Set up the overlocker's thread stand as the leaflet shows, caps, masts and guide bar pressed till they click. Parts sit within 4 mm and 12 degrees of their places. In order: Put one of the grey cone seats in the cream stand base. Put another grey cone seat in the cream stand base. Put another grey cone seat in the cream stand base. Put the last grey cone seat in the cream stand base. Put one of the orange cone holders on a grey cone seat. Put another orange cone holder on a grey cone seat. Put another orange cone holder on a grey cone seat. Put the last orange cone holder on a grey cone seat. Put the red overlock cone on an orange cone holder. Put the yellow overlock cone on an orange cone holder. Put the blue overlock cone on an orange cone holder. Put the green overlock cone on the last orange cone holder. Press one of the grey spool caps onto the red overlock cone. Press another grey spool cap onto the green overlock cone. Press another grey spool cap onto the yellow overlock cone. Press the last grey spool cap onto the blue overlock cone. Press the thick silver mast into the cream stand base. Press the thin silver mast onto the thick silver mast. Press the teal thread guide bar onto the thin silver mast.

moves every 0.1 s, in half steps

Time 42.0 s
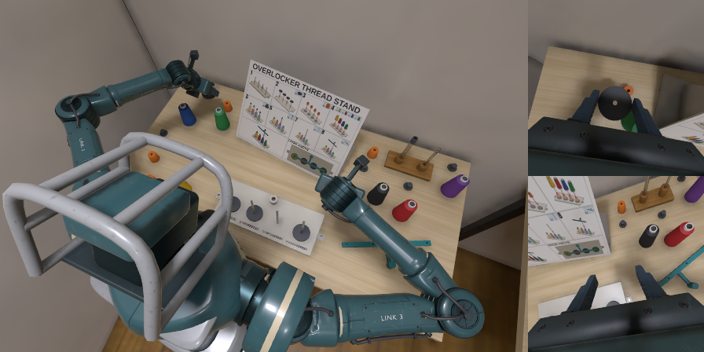C564 R540689333523586545589500454067e577657254 L436710440523586545588501453058e362652372

L555490395
L554490397
L555490398
L557490397e521488510
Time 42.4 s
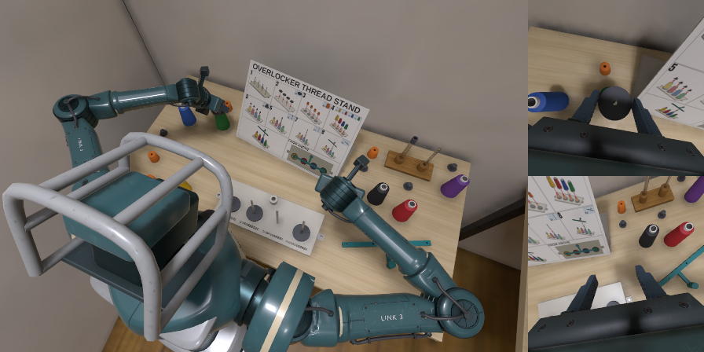C564 R540689333523586545589500454067e577657254 L446707421523587544588500453058e362651372

L557490397e531488515
L554490397e542490518
L554490397e549488520
L552492398
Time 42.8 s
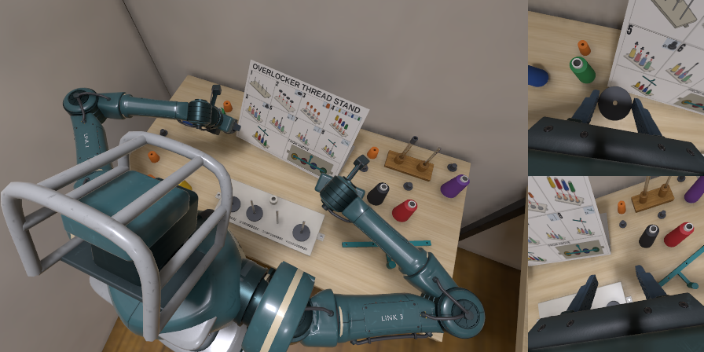C564 R540689333523586545589500454067e577657254 L458705397523587544588500453058e371648376

L552490398
L554488397
L555490395
L555490398
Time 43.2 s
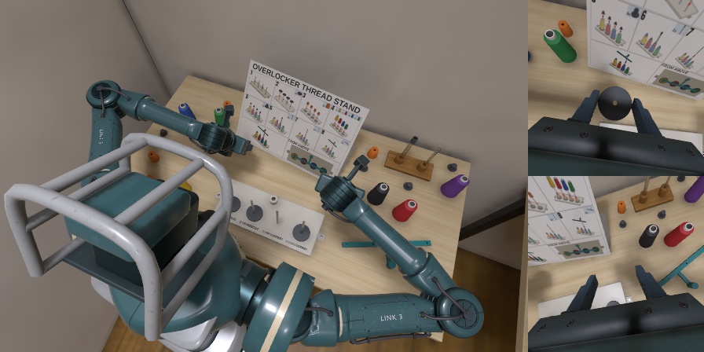C564 R540689333523586545589500454067e577658254 L469703375523587544588500453058e387647380

R500500500 L555488398e613482503
L554488397
L554490397
L554490397
